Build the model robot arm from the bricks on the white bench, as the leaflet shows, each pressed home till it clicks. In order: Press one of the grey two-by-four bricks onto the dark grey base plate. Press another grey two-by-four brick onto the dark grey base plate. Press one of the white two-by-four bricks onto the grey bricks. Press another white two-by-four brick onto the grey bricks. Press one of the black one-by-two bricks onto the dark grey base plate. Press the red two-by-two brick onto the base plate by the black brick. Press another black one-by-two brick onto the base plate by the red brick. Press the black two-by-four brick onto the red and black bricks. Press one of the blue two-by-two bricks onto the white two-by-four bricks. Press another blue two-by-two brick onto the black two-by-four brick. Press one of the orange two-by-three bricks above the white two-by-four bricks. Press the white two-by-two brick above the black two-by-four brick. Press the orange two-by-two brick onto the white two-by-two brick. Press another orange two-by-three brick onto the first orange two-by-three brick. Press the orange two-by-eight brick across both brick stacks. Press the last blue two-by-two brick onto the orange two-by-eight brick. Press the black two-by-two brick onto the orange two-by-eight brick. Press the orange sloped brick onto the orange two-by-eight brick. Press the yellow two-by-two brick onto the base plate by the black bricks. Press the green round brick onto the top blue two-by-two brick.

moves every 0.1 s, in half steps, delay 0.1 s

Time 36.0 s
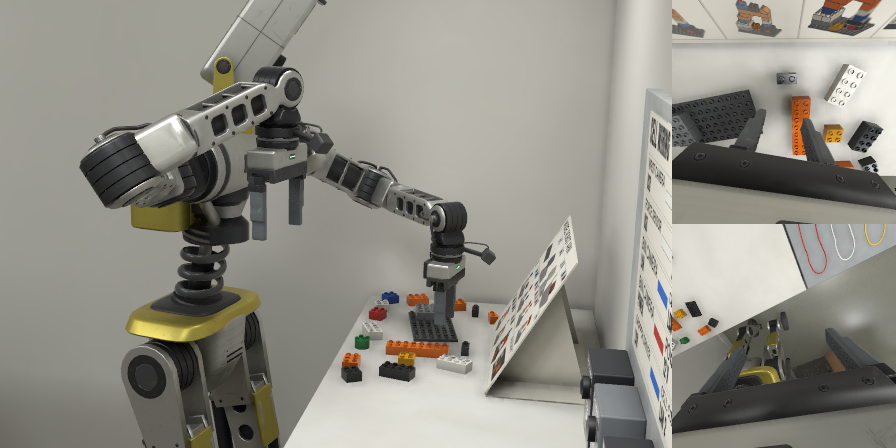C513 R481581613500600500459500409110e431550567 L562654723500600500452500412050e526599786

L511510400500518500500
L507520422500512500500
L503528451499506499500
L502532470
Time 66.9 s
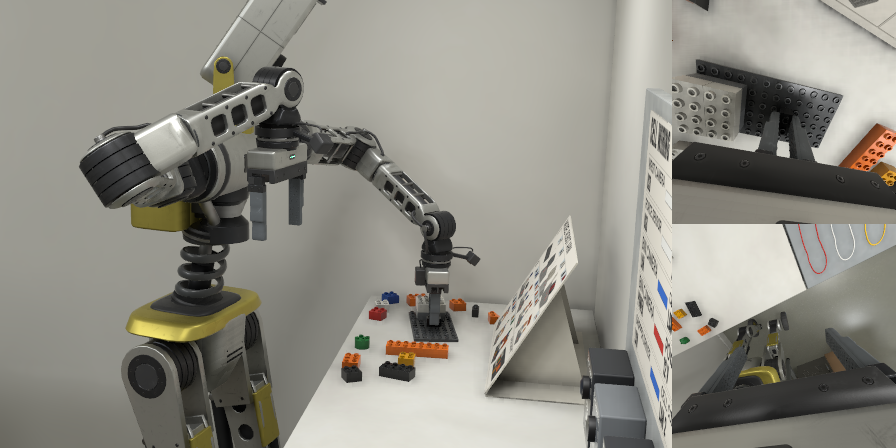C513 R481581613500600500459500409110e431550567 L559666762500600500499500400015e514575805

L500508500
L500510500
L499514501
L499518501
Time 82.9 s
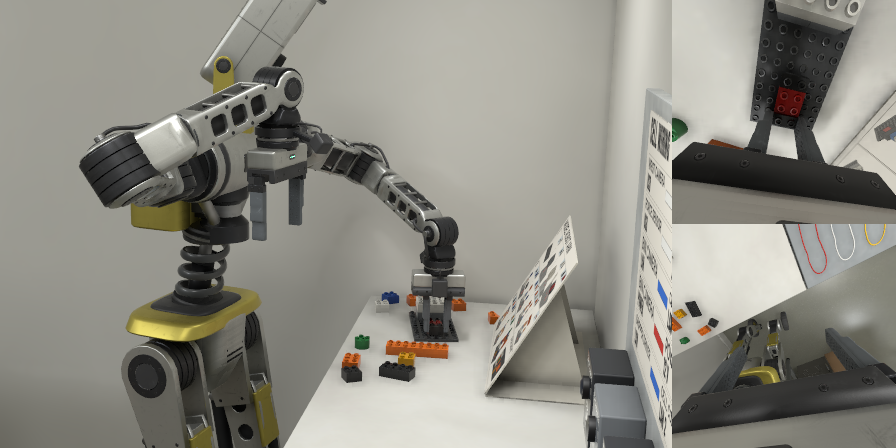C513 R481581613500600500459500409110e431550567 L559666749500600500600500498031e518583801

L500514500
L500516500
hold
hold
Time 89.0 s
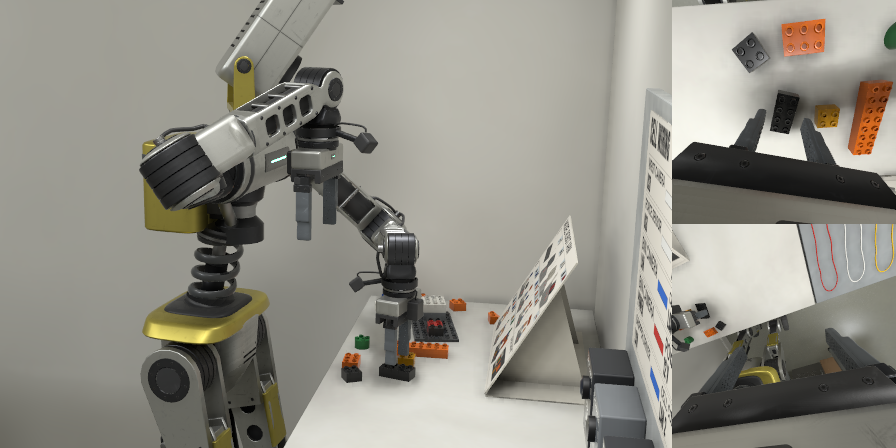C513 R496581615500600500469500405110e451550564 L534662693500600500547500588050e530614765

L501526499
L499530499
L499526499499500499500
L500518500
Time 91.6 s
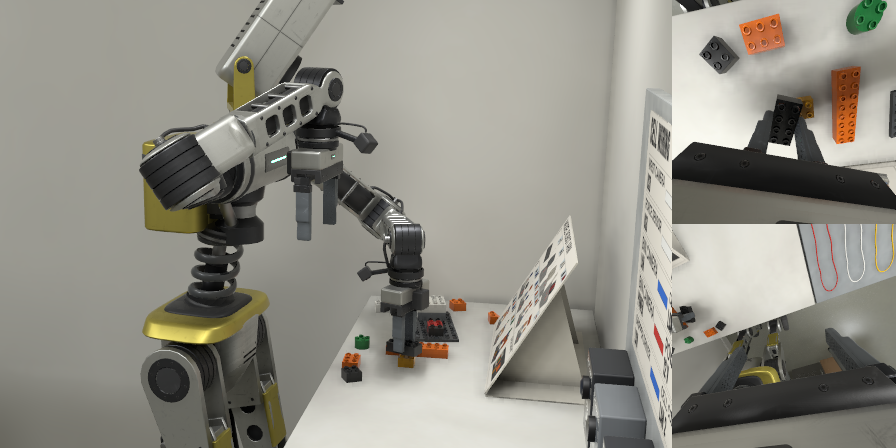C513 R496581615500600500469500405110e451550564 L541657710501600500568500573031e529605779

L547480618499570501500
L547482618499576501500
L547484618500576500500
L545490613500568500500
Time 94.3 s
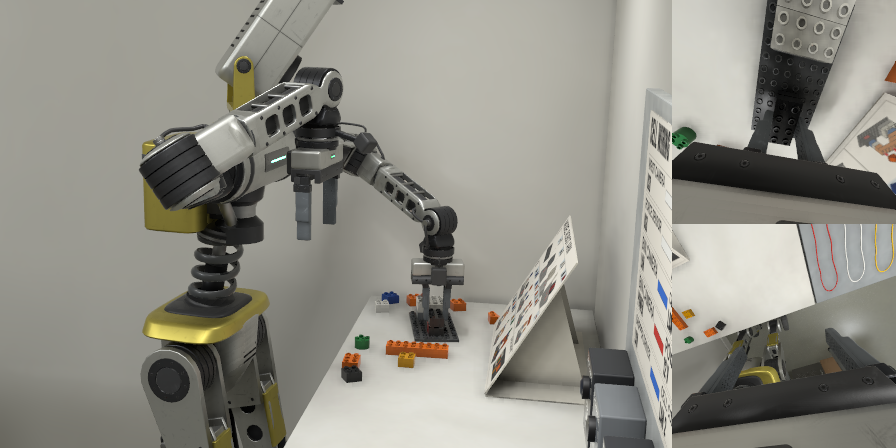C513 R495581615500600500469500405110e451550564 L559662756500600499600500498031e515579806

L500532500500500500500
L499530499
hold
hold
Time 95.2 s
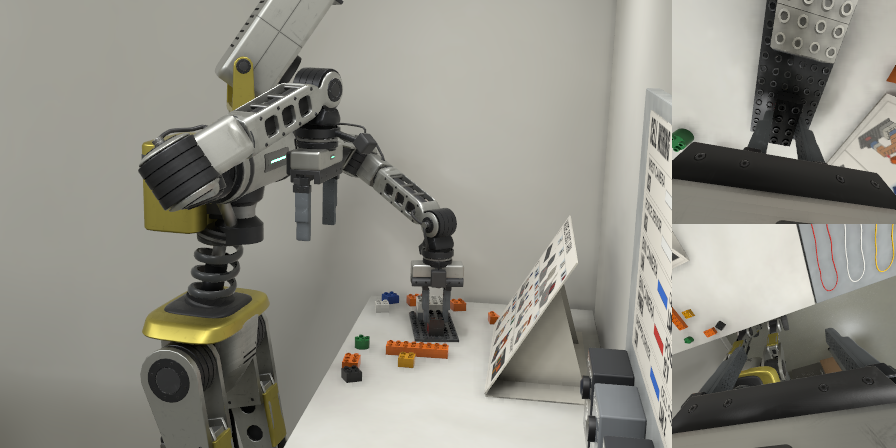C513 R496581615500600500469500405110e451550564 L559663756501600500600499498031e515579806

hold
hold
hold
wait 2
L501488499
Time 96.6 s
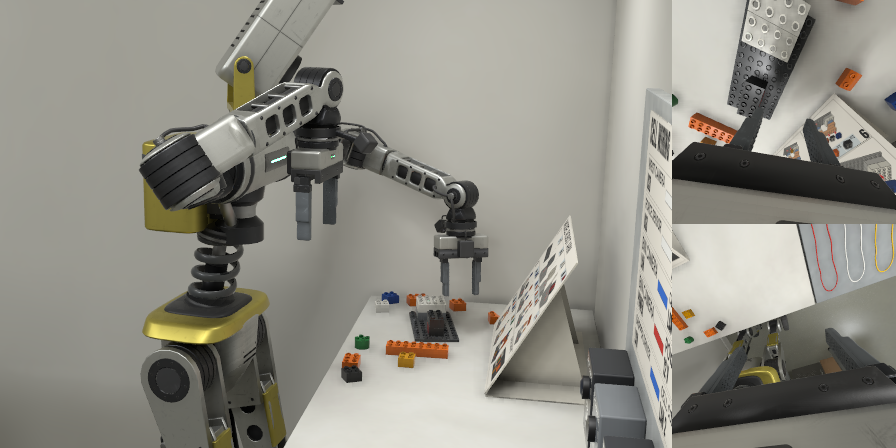C513 R496581615500600500469500405110e451550564 L583649764507598480595500531057e516577806

L599508586467440482500
L597508584470442479500
L601508570474448478500
L605508536481454479500
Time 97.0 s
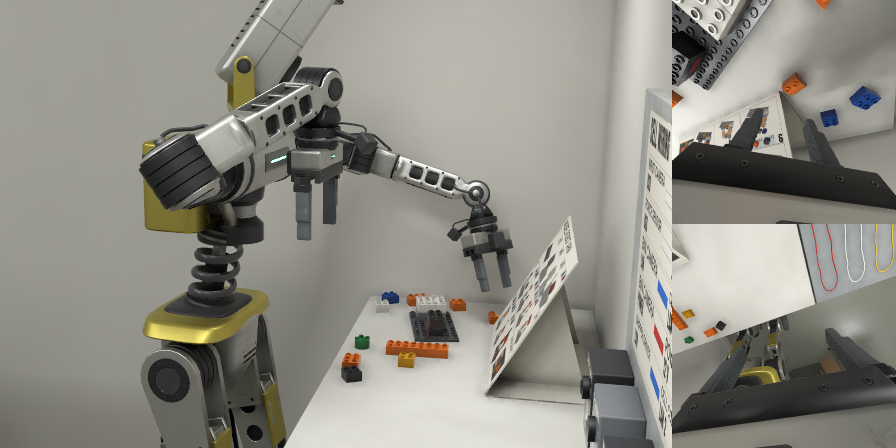C513 R496581615500600500469500405110e451550564 L601650779527590467577500564057e518581804

L604512507485460481500
L591522489489470485500
L573534487493478487500
L546540490
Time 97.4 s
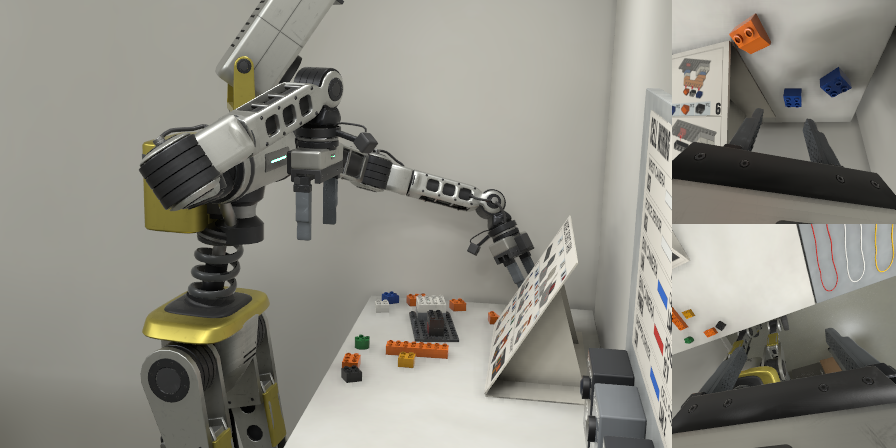C513 R496581615500600500469500405110e451550564 L622653781546582467558501582057e528590793

L523540495500496497500
L510530496
L503522497
hold
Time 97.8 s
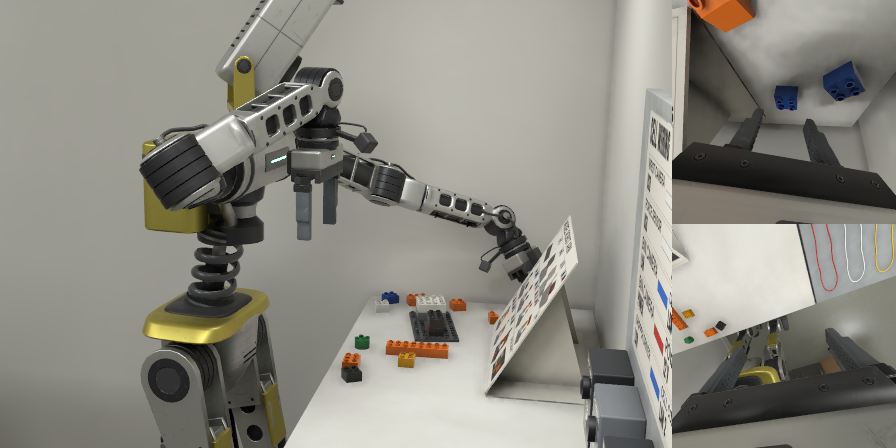C513 R496581615500600500469500405110e451550564 L626661780549581468555500584057e532594786

hold
hold
L501514499
L503528497
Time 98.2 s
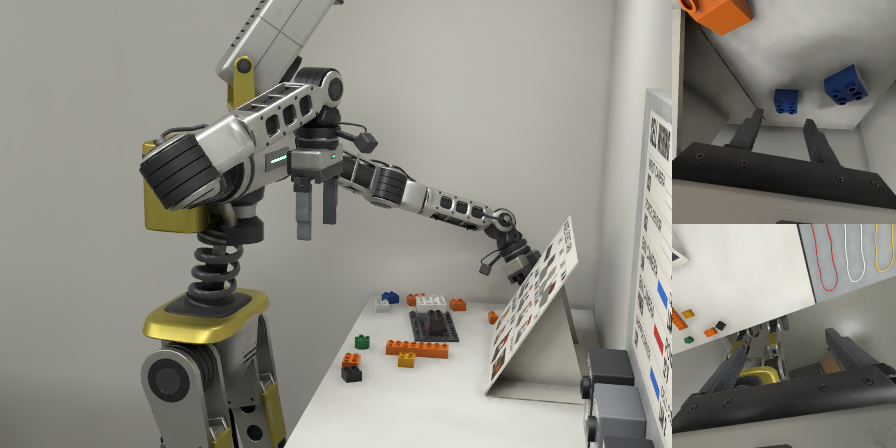C513 R496581615500600500469500405110e451550564 L626662780549581468555500584057e532594785

L503530497500498500500
L501524499
L500518500
L500512500
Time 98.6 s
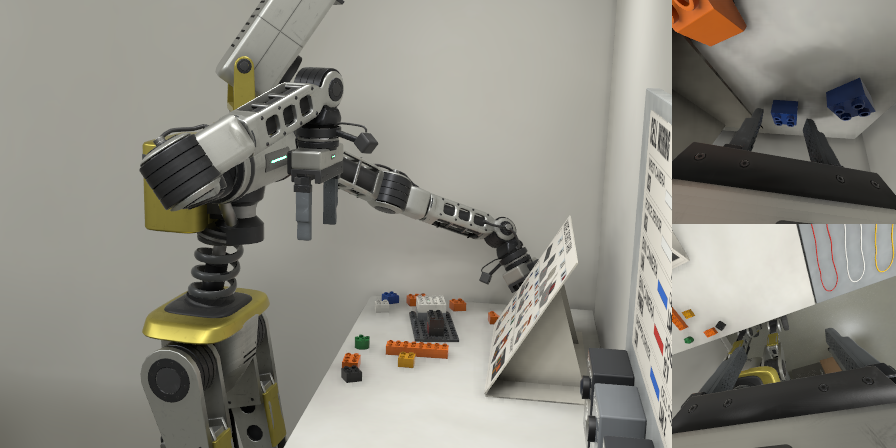C513 R496581615500600500469500405110e451550564 L627668780550581468554500584057e535597780

hold
hold
L499500501500500500497
hold
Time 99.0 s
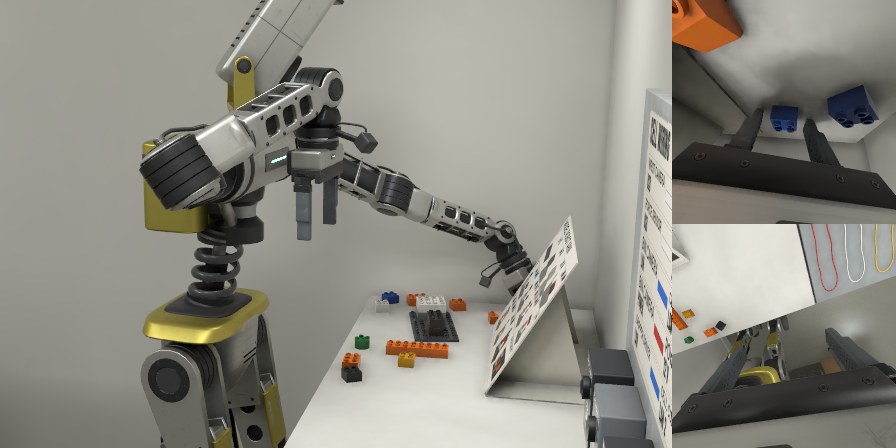C513 R496581615500600500469500405110e451550564 L627668779549581468554500584053e535597779

L500500500500500500497
hold
L500500500500500500497
hold
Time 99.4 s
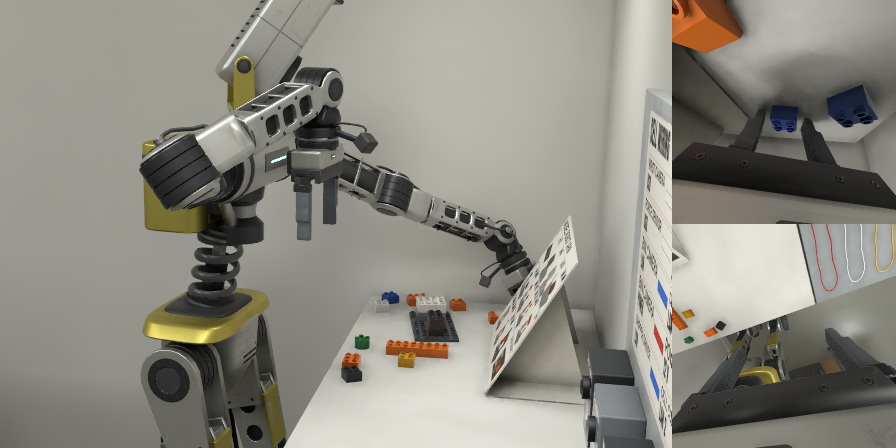C513 R496581615500600500469500405110e451550564 L627668779550581468554500584047e535597779

L500500500500500500497
hold
L500500500500500500497
hold
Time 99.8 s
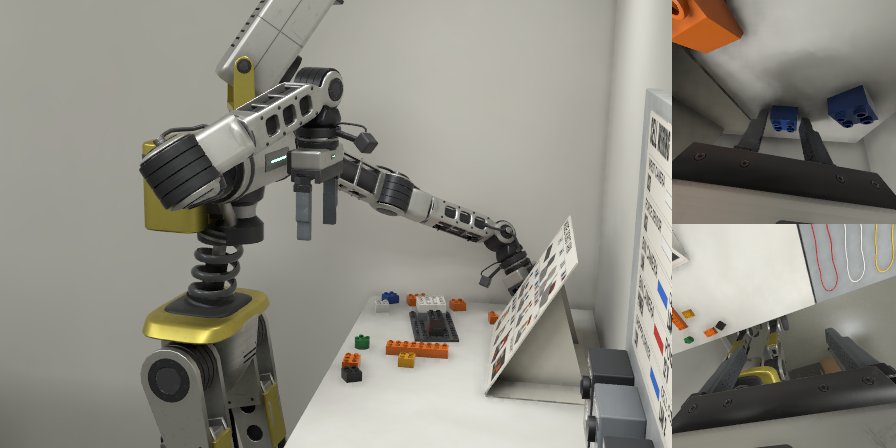C513 R496581615500600500469500405110e451550564 L627668779550581468554500584041e535597779

L500500500500500500497
hold
L500500500500500500497
hold
L500500500500500500497
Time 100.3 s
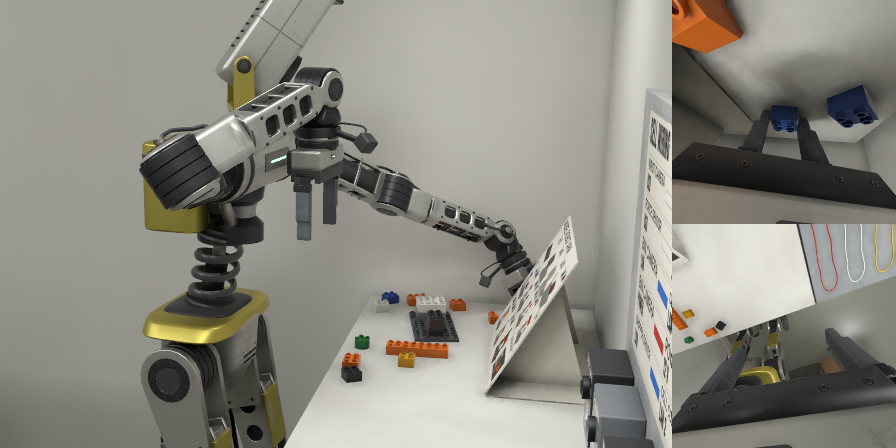C513 R496581615500600500469500405110e451550564 L627668779550581468554500584038e535597779

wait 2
L500490500
L500478503500498500500
L493464510500490500500
L484456512500480500500
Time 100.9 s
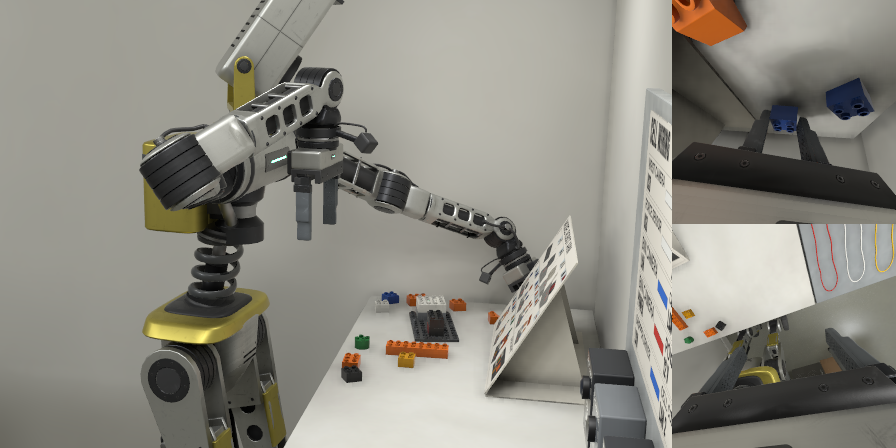C513 R496581615500600500469500405110e451550564 L626664780551581470552500586038e532595785

L477462516500468500500
L474476516500456500500
L472486517500450500500
L471490516497450500500
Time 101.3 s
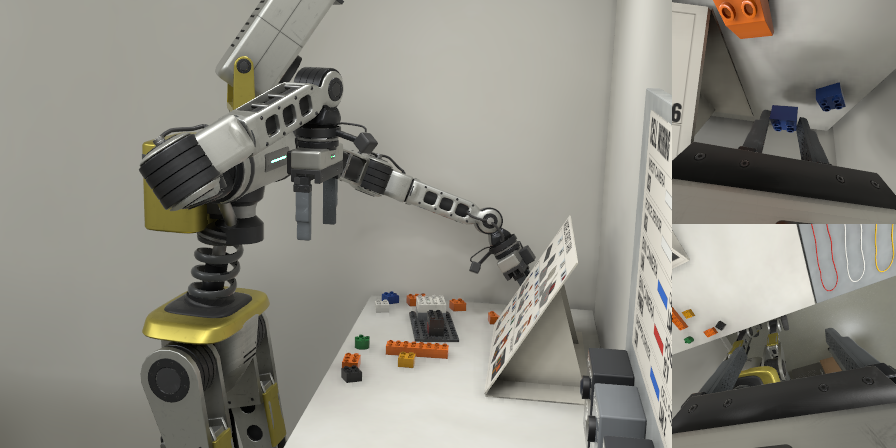C513 R496581615500600500469500405110e451550564 L620658785558581489520499598038e523587798

L471494516497450500500
L471498513499448501500
L468498513500444500500
L464498514500432500500
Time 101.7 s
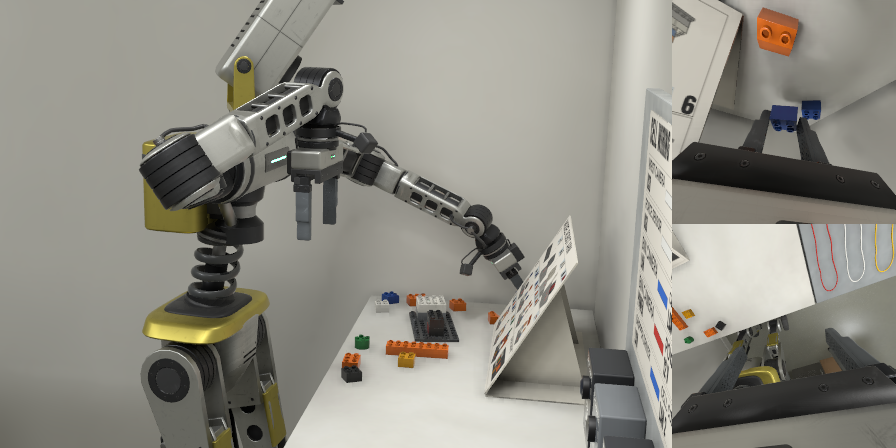C513 R496581615500600500469500405110e451550564 L614657787558581508487500599038e519584802

L458498514500422497500
L451496512500416497500
L446496515500412500500
L441498516500412500500
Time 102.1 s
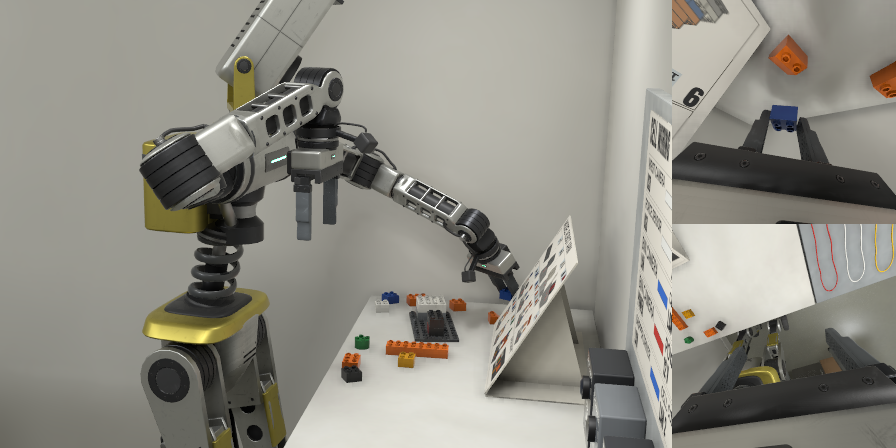C513 R496581615500600500469500405110e451550564 L604657790544581539433500575038e520587800

L440502518500418500500
L447516514500430500500
L459532508501446501500
L474540505501470501500
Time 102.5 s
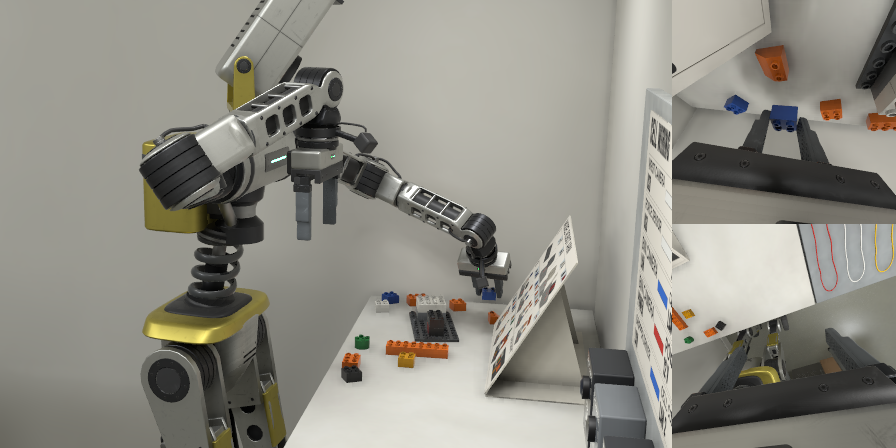C513 R496581615500600500469500405110e451550564 L593660793519581556405500532038e523592796

L487540504
L494530503500498500500
L500520500
hold
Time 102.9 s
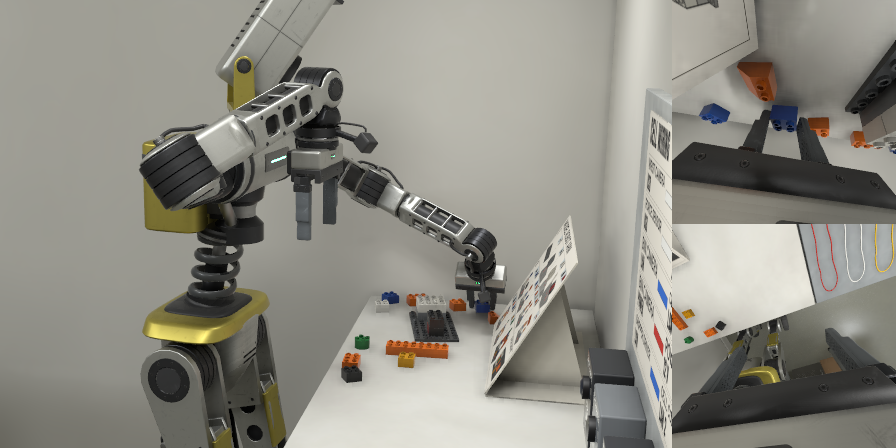C513 R496581615500600500469500405110e451550564 L592667794516581557404500527038e523596794

L500502500500500500497
hold
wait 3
L500506500
L500512500
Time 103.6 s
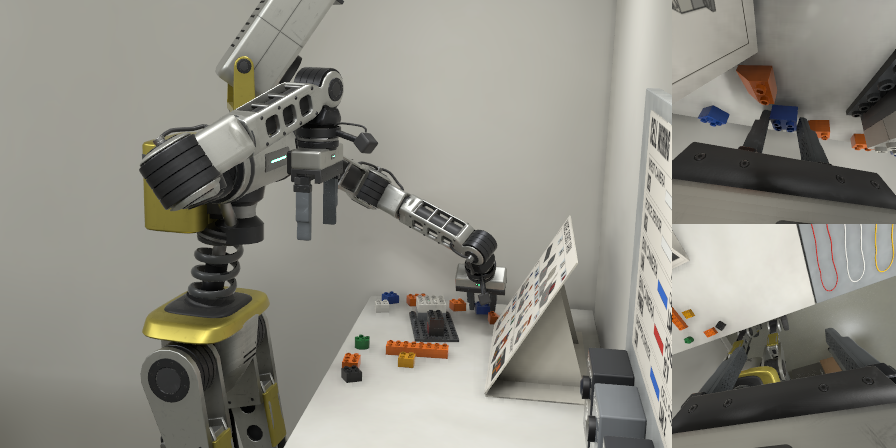C513 R496581615500600500469500405110e451550564 L592667794516581557404500527038e523596794

hold
L500506500500500500517
hold
hold
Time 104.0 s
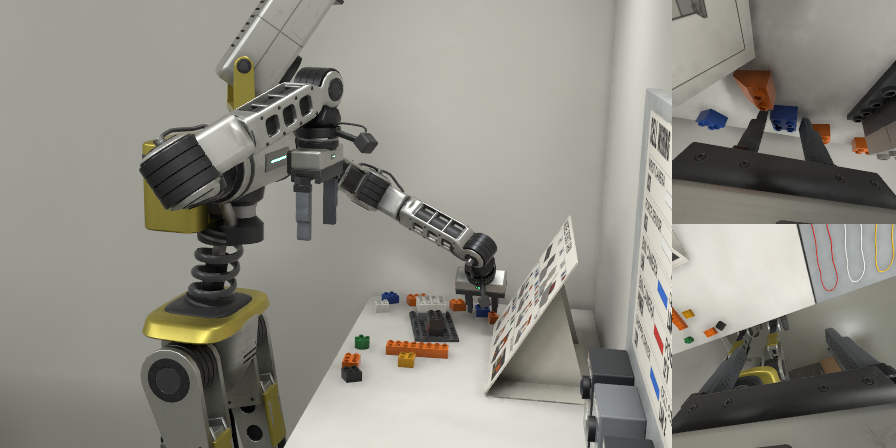C513 R496581615500600500469500405110e451550564 L591669794516581557404500527055e523597793

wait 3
L501490499
L501478499
L501468499496506501500
L501466499491516503500
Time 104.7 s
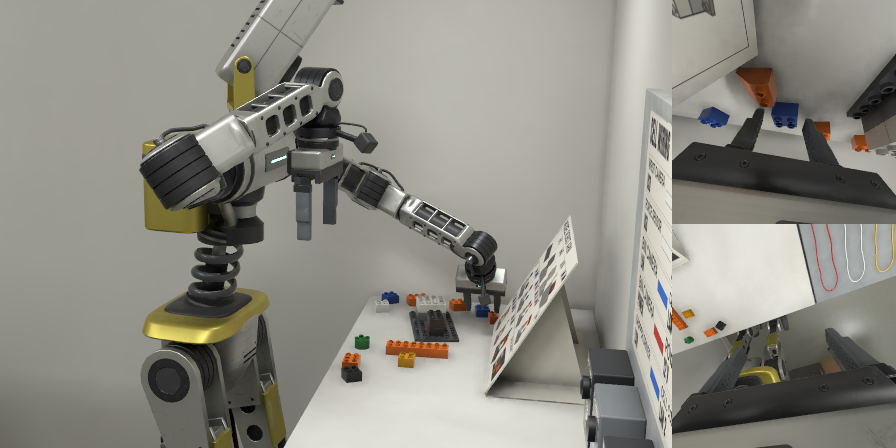C513 R496581615500600500469500405110e451550564 L592665793517581556404500529055e523595795

L501472499484532507500
L503482494478548512500
L503486492474564516500
L502488490472574523497
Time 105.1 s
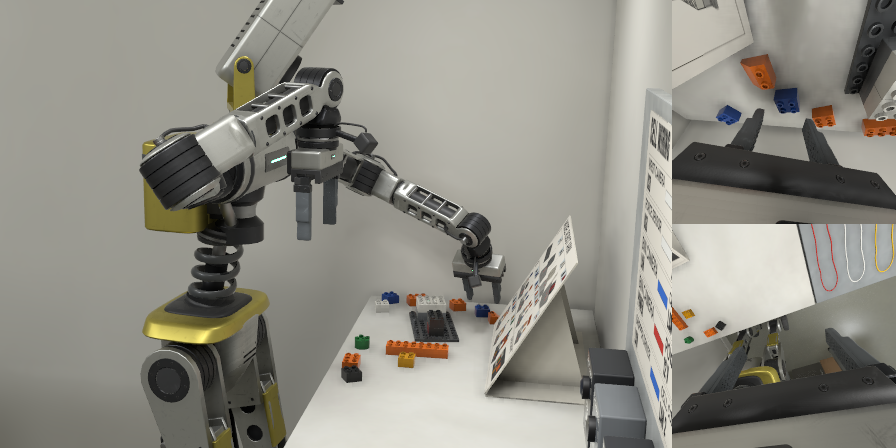C513 R496581615500600500469500405110e451550564 L592660792526590536419499559055e517585803

L500486492474578527500
L499486493476578530497
L496486496480574532500
L494486497486568532497
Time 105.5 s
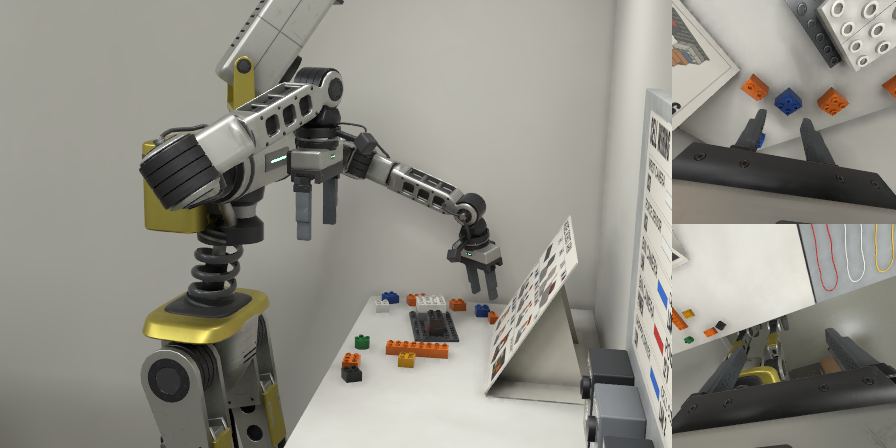C513 R496581615500600500469500405110e451550564 L592657791519598510458499591048e516581805

L494488500492556527500
L497492503496544520500
L497500506498532515500
L497508506500522511500
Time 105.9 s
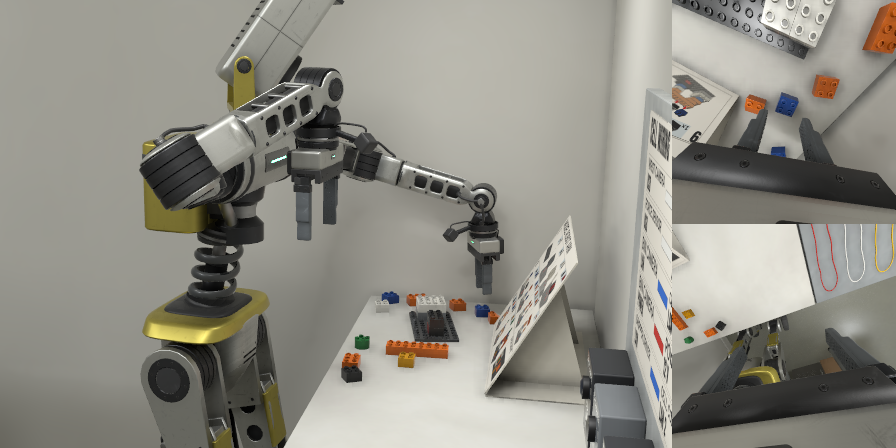C513 R496581615500600500469500405110e451550564 L591655791502600500497500600045e520583802

L498522504
L500532503501502501503
L500528503
L500518500501500499497
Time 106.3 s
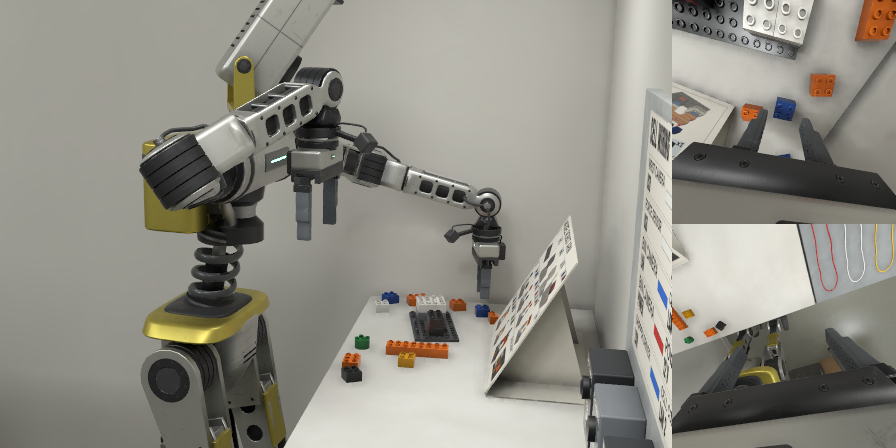C513 R496581615500600500469500405110e451550564 L591660792500600500502500600048e522586799

L500508500
L500502500500500500500
hold
hold
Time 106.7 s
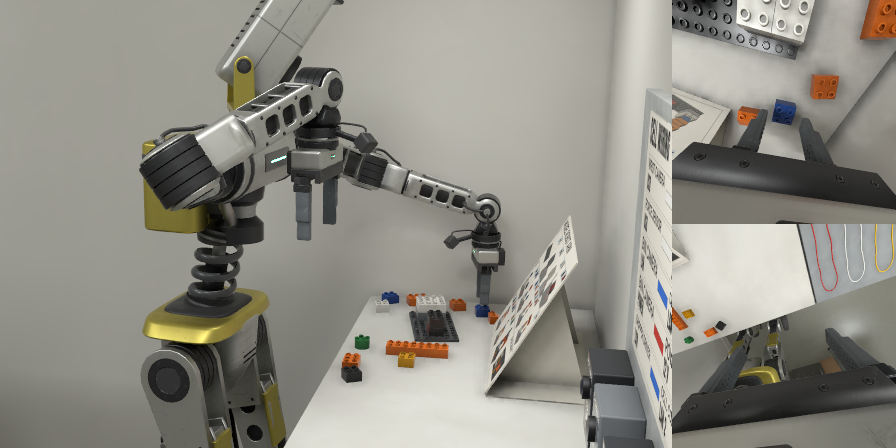C513 R496581615500600500469500405110e451550564 L591662792500600500502500600046e522586799

hold
L500500500500500500503
hold
L500500500500500500497
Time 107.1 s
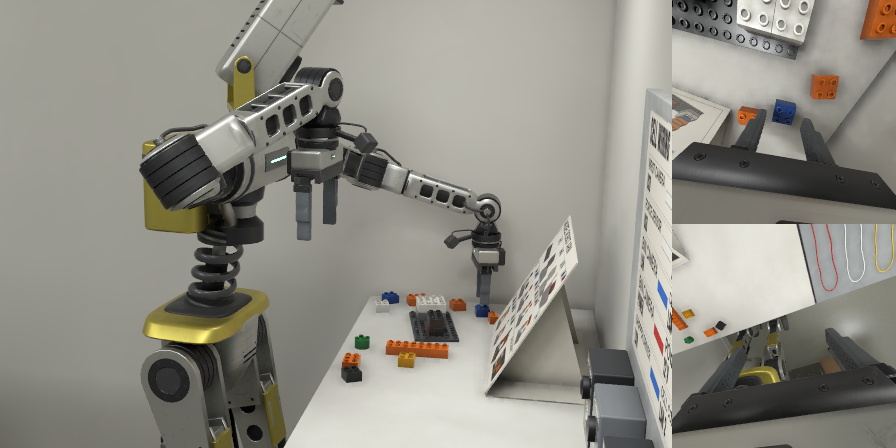C513 R496581615500600500469500405110e451550564 L591662792500600500502500600047e522586799

hold
L500508500
L500520500
L501528499
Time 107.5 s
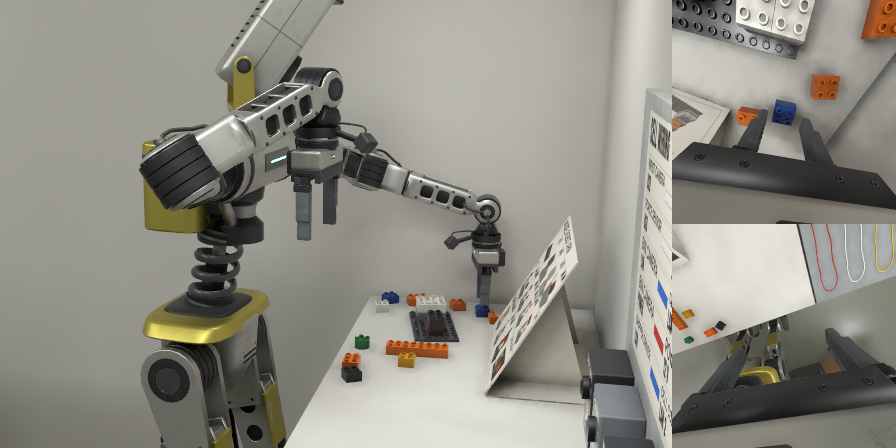C513 R496581615500600500469500405110e451550564 L591663792500600500502500600046e522587799

L501528499
L500522500500502500503
L499514501
L500508500500500500495
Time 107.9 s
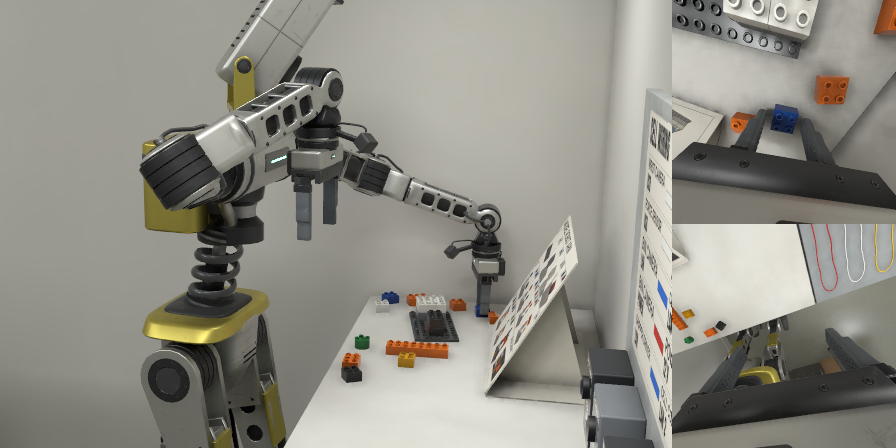C513 R496581615500600500469500405110e451550564 L591668792500600500503500600049e523589797

hold
hold
L500500500500500500476
hold
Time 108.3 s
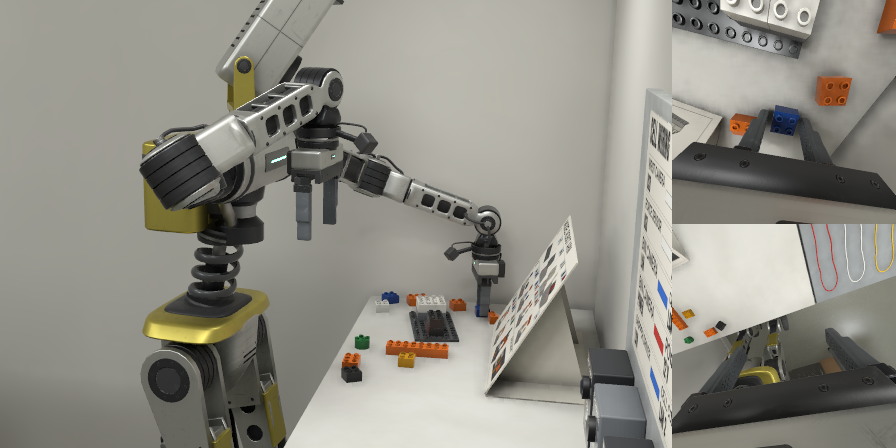C513 R496581615500600500469500405110e451550564 L591669792500600500502500600031e523590797

hold
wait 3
L499490501
L497476500
L487456495
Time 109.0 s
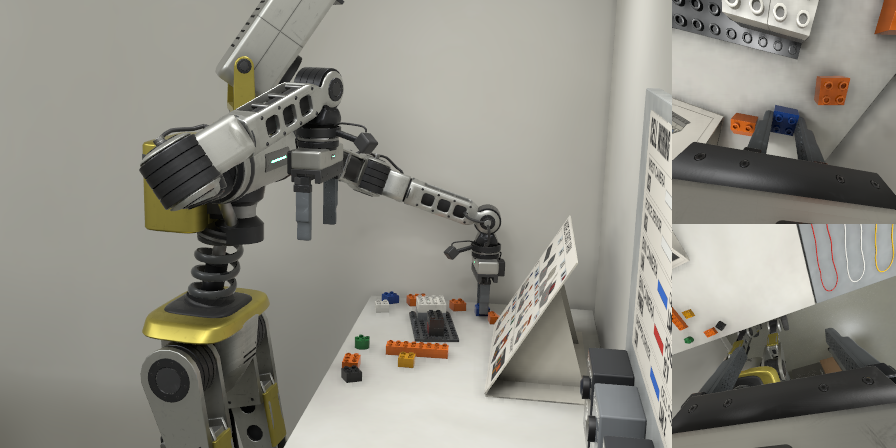C513 R496581615500600500469500405110e451550564 L591665792500600500502500600031e523588798

L473444492
L445440488
L421444480
L405452474
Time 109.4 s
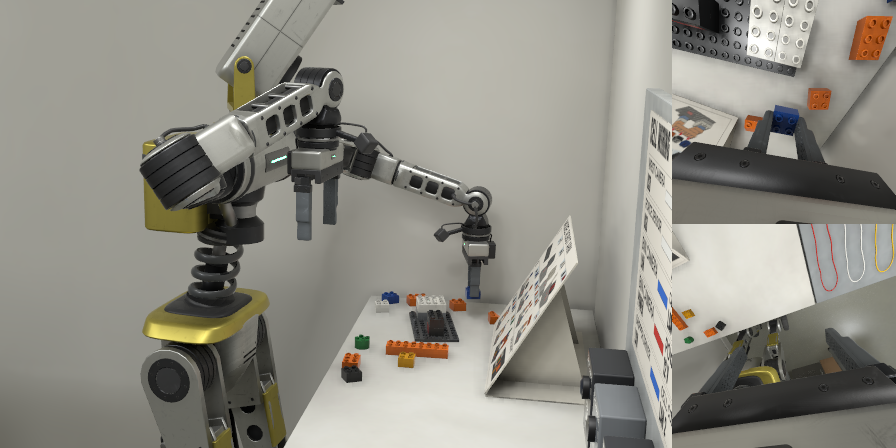C513 R496581615500600500469500405110e451550564 L578653789501600501502499600031e514577807

L405464474500498503500
L417484479
L436504484
L459522489
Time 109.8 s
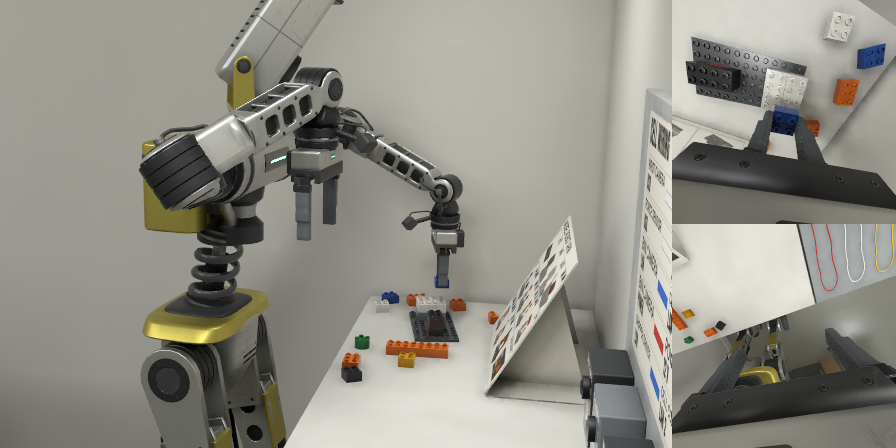C513 R496581615500600500469500405110e451550564 L563650785499600501502499600031e505562812

L479530495
L492526497499500501500
L499518499
hold
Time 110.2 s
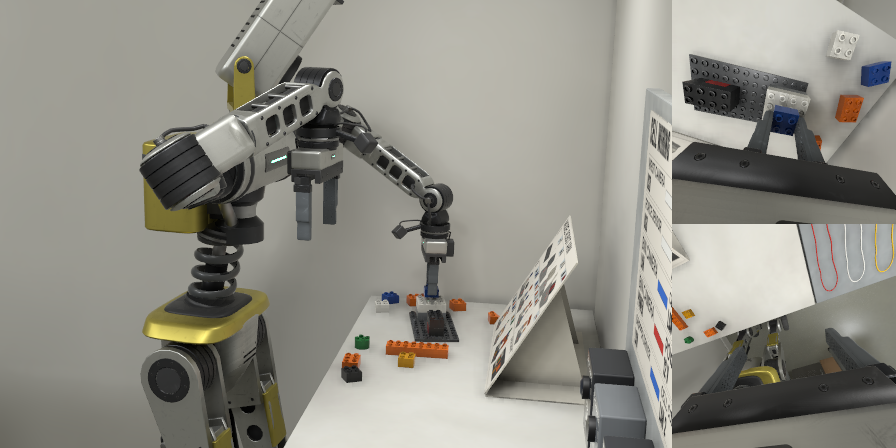C513 R496581615500600500469500405110e451550564 L560655784499600500501500600031e505563812

hold
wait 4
L501502501
L500504503500500497500
L499506501
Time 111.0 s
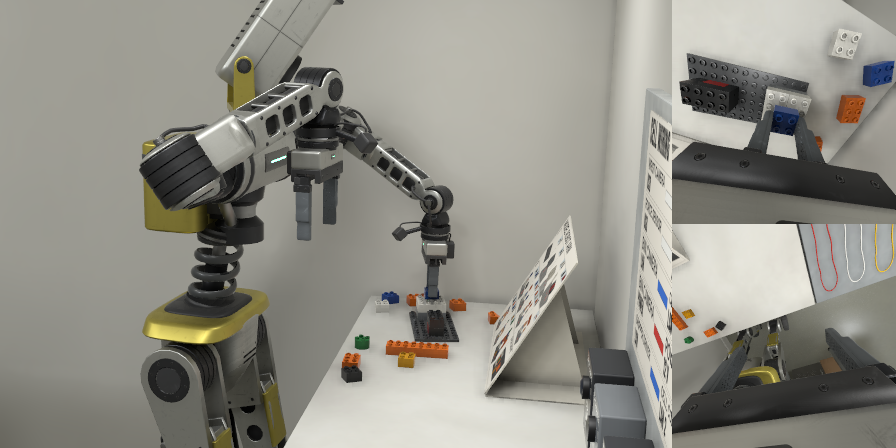C513 R496581615500600500469500405110e451550564 L560656784500600500501500600031e505563812

L500506500
L500510500
L500514500
L500520500
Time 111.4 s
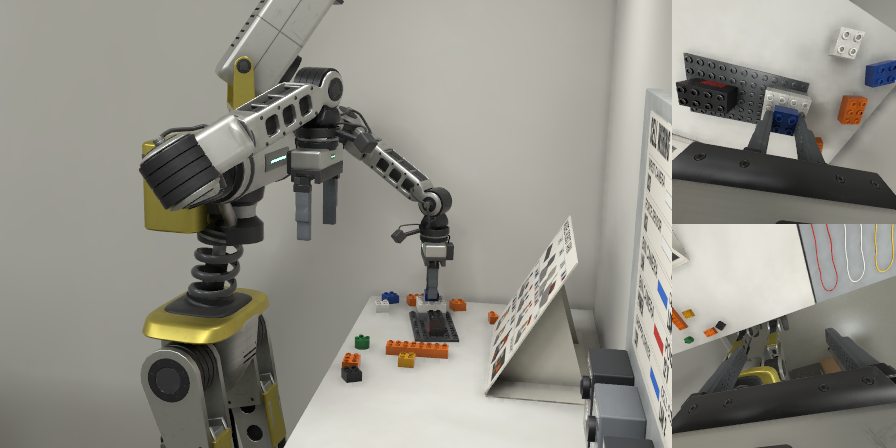C513 R496581615500600500469500405110e451550564 L560657784500600500501500600031e506564812

L500524500
L500522500
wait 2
L500512500
L500502500
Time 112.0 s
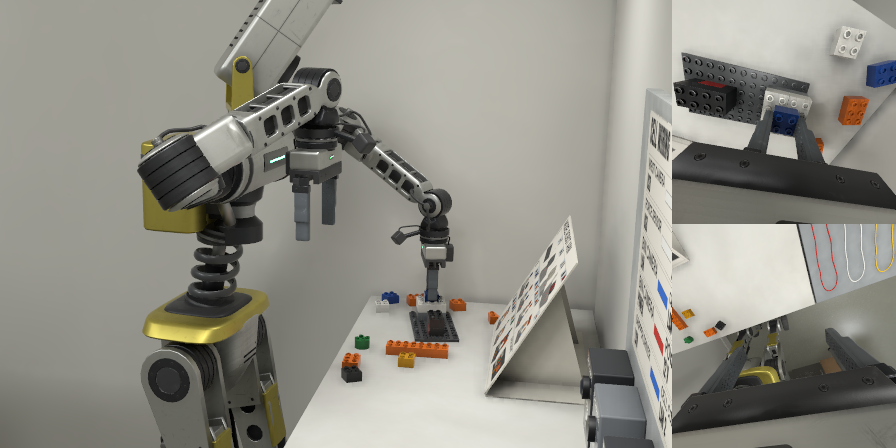C513 R495582615500600500469500405110e451550564 L560658784500600500501500600031e506564812

L500500500
L500500500500500500519
hold
hold
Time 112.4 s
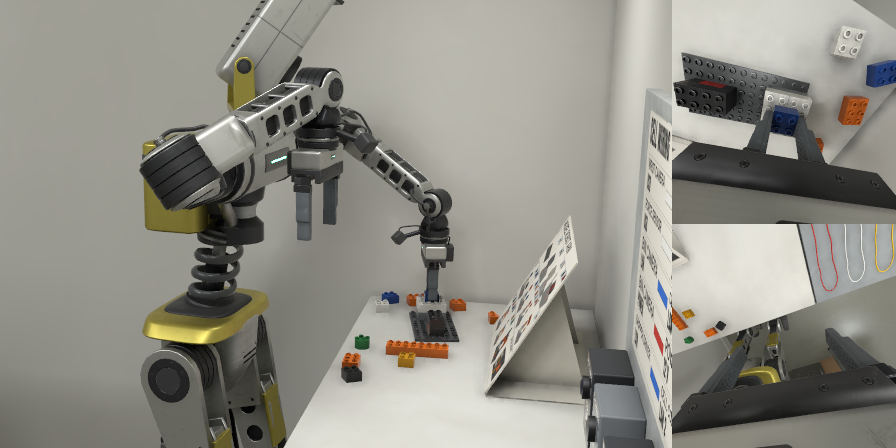C513 R496581615500600500469500405110e451550564 L560658784500600500502500600050e506564812

hold
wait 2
L500490500
L499478501
L495464510
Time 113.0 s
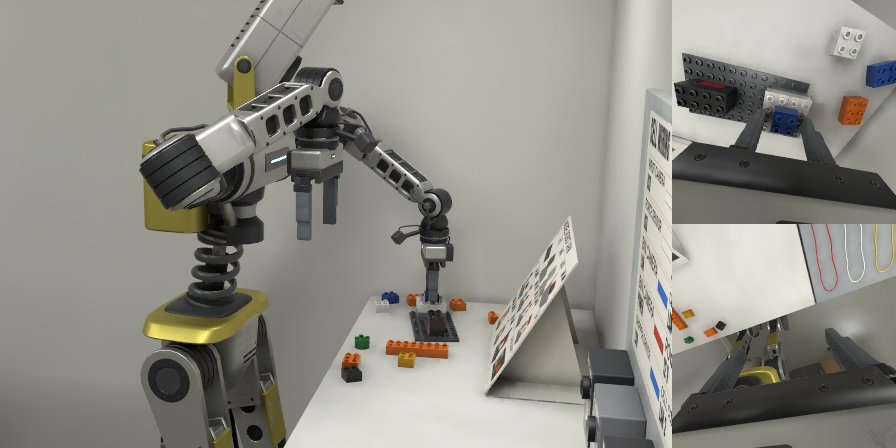C513 R496581615500600500469500405110e451550564 L560656784500600500502500600050e505562812

L488458519
L477466537e470452506
L467478555
L464490561
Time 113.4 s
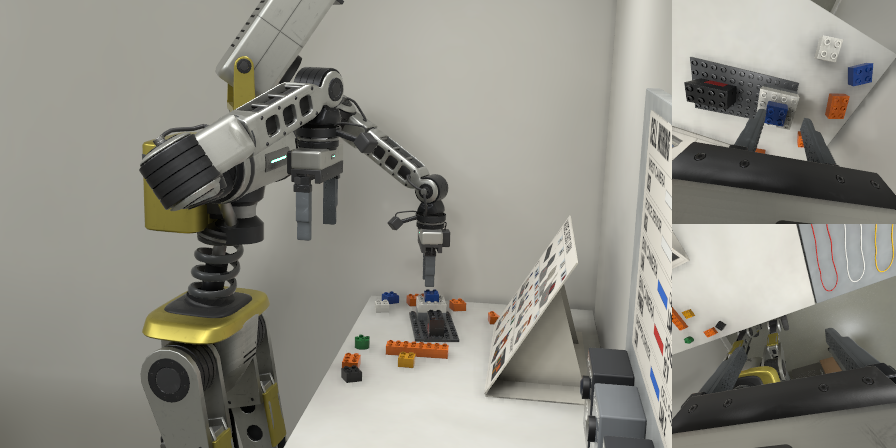C513 R496581615500600500469500405110e451550564 L556649790500600500502500600050e500552813

L465498557
L473504547
L480510535
L489514518
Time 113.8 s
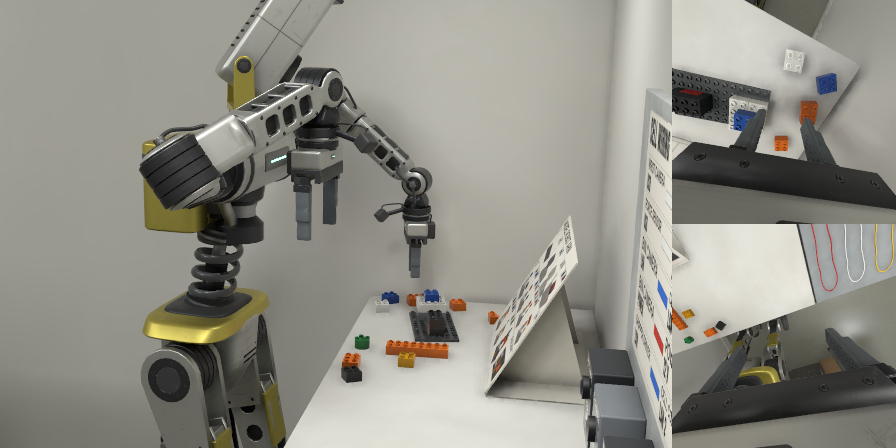C513 R496581615500600500469500405110e451550564 L550649801500600500502500600050e496546813

L496512507
L500508500
hold
L500500500
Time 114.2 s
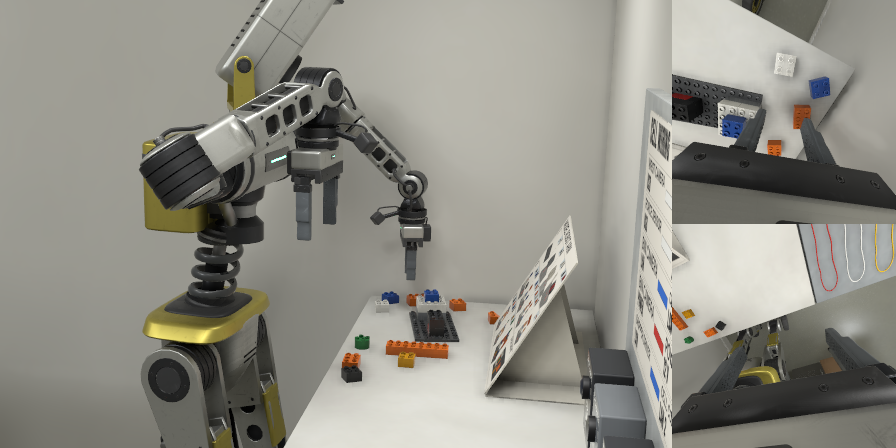C513 R496581615500600500469500405110e451550564 L549651803500600500502500600050e496547813

hold
B499500499
B491500489
B478501474
L499498499 B468501462
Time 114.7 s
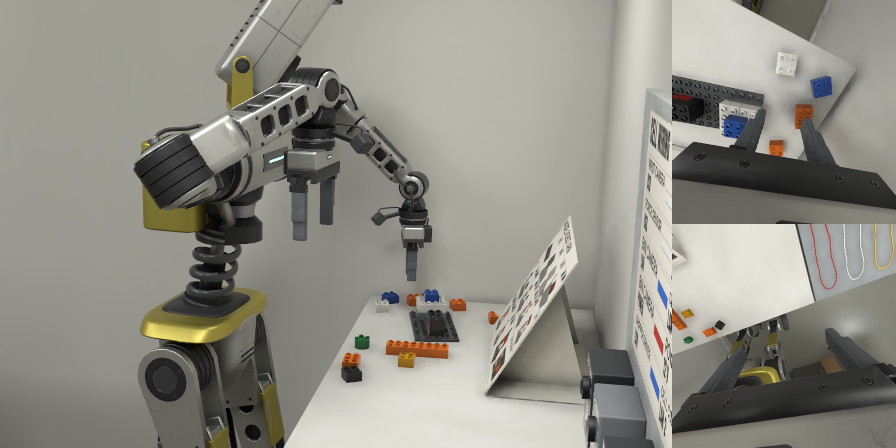C513 R490582615500600500465500406110e443550565 L550651800500600500505500600050e497547813

R493498501 L497498500 B469501464
B481500477
hold
L503504500
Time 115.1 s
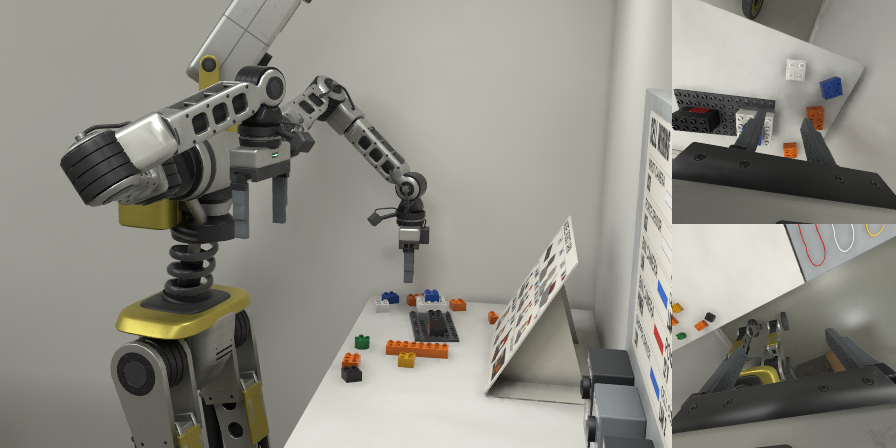C513 R474581616500600500459500409110e425550569 L548651796500600500512500599050e497547812

hold
hold
hold
hold
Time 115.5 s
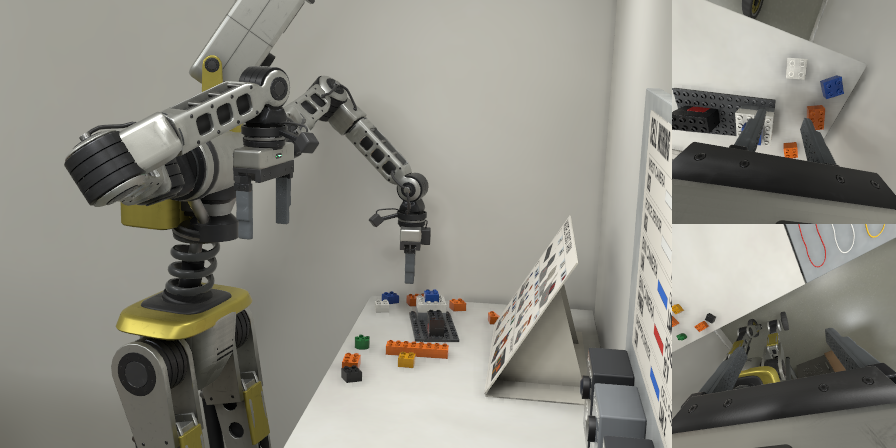C513 R476581615500600500459500409110e426550569 L548651796500600500512500599050e497547812

hold
hold
L498498504501506501500
L495498510500516503500
L491502519501528507500
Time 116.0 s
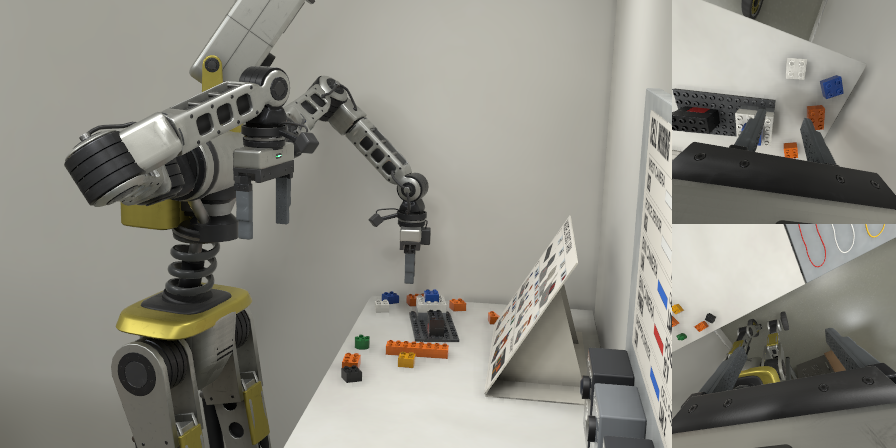C513 R476581615500600500459500409110e426550569 L548651797499600501518500598050e497547812

L485508528503542509500
L480512535504560513500
L480514540507572516500
L480516543511578515500
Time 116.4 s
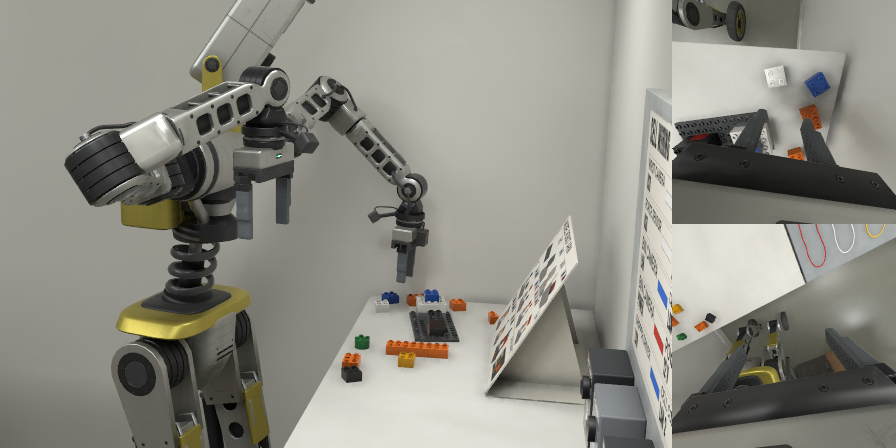C513 R475581615500600500459500409110e426550569 L544653804491599506555500583050e498548812

L481516545512578513500
L483516543511566512500
L483518540510550507500
L485520536506528503500
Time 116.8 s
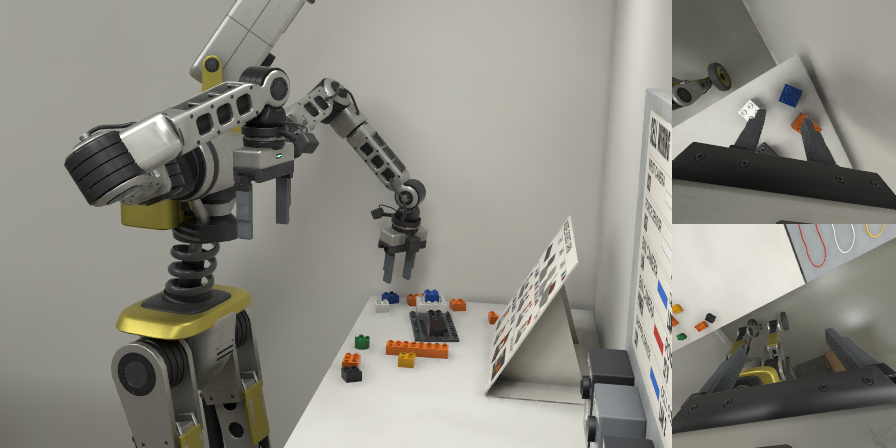C513 R475581615500600500459500409110e426550569 L541656812489598517586500551050e499549812

L486522529
L492520518
L498514507
L499508501
